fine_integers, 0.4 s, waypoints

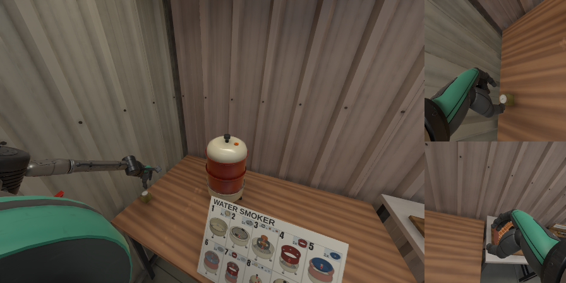R 534 -421 404, 32 31 -90, 94 -20 27, 40, tips 15 19 124, 23 74 126, 6 74 125, -10 40 66, -21 39 59. L 393 650 155, -7 13 -99, -83 -56 -2, 30, tips 15 -16 124, 15 -78 125, 6 -44 74, -10 -40 66, -22 -39 60. Base. Head 32 26. Camera 95 48 692, 75 47 -46, 53 -85 -2
53415,-42121,40357,-23047,-19717,-7084,3987,1487,1912,12424,2340,7372,12555,611,7426,12504,-963,4046,6559,-2147,3935,5933,39329,65038,15458,-26989,14282,1831,3049,1525,-1551,12450,1542,-7812,12537,615,-4387,7433,-985,-4012,6609,-2157,-3895,5967,0,0,0,5547,4495

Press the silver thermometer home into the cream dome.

53411,-42118,40359,-23051,-19718,-7080,4014,1540,1846,12433,2342,7367,12557,607,7429,12481,-963,4045,6567,-2131,3936,5942,38690,70055,10178,-27666,13056,2483,3046,1538,-1501,12418,1534,-7758,12553,613,-4389,7371,-989,-4018,6576,-2139,-3901,5967,-1,-2,0,5541,4495
